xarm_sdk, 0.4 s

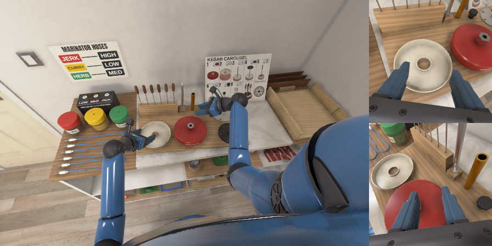R 611 -279 1049, 52 58 -62, 74 -67 0, 39. L 562 20 1027, 56 -51 -65, -68 -74 0, 71. Base. Camera 100 -22 1709, 56 -19 -81, -32 -95 0
right.set_servo_cartesian([610.6, -278.8, 1048.5, 179.9, -51.5, 48.2])
right.set_gripper_position(356)
left.set_servo_cartesian([562.2, 19.9, 1027.3, -179.8, -49.4, -42.6])
left.set_gripper_position(642)
base.move(0.0, 0.0, 0.0)

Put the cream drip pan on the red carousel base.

right.set_servo_cartesian([672.4, -272.9, 1075.1, 179.9, -51.6, 47.7])
left.set_servo_cartesian([598.7, 1.5, 986.5, -179.8, -49.5, -43.2])
base.move(0.0, -0.2, 0.0)
